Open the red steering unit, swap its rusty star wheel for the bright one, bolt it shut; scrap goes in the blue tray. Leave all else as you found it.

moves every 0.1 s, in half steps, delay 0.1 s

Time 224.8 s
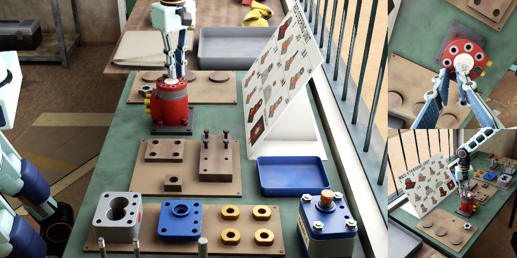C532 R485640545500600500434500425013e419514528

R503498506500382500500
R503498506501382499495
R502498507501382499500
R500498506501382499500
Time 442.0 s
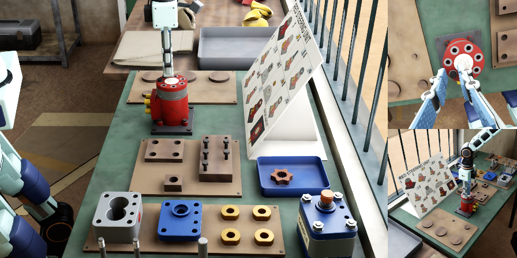C532 R480635543500600500506500400023e415509522

R538494434500510500500
R548504411500516500500
R556520394501518501500
R559538391500518500500
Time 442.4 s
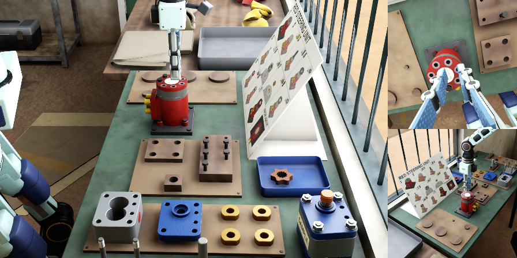C532 R488635529500600500497500400023e421512517

R561556389500518500500
R556564394499518499500
R548560408499516499500
R542552424499512499500
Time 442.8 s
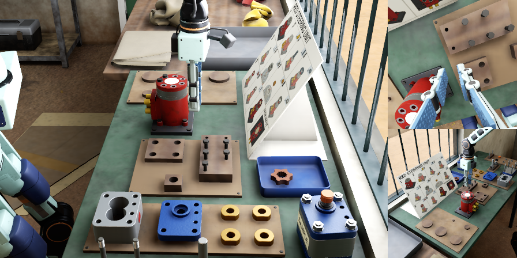C532 R501647505499600500484500401023e435521510

R530546448500508497500
R516544471500504497500
R505538489e520522502
R501532499
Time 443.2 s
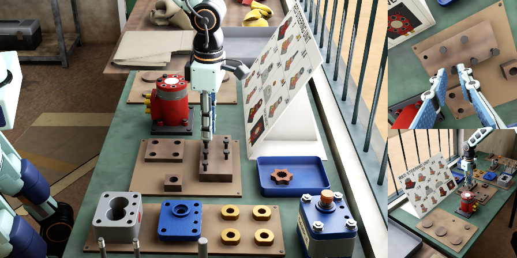C532 R506657495499600501479500402023e442528506

R501518501
R500506500500502500500
hold
hold
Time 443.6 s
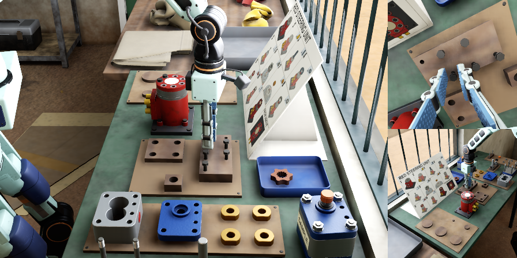C532 R506661495500600500478500402023e443530507

R500498500500500500485
R499498501
hold
hold
